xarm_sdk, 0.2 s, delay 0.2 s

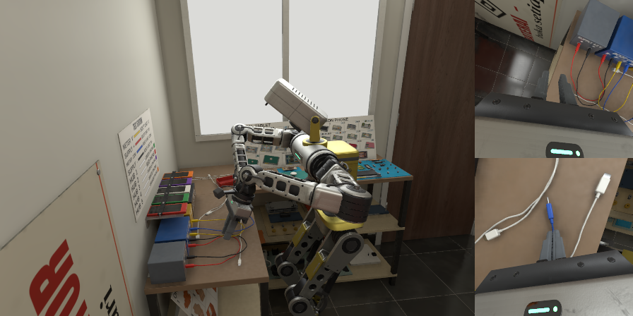R 394 -135 18, 22 -43 -87, -89 -46 0, 0. L 447 370 205, 43 6 -90, 14 -99 0, 21. Base. Camera 448 1152 740, -6 -94 -34, -99 8 -6
right.set_servo_cartesian([394.3, -134.7, 17.7, 179.9, -29.0, -62.9])
right.set_gripper_position(4)
left.set_servo_cartesian([446.8, 370.1, 205.2, 179.8, -25.6, 8.2])
left.set_gripper_position(159)
base.move(0.0, 0.0, 0.0)

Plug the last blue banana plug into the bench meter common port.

right.set_servo_cartesian([386.9, -124.6, 17.6, 179.9, -28.9, -62.9])
right.set_gripper_position(120)
left.set_servo_cartesian([446.6, 370.1, 205.4, 179.8, -25.6, 8.2])
base.move(0.2, 0.0, 0.0)
